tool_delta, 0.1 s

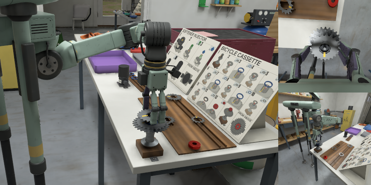R 58 383 787, 0 100 0, 33 0 -94, 87. Base. Camera 1322, 2 37 93, 100 -5 0

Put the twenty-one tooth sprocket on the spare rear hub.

R501501502500500500493 B500500500
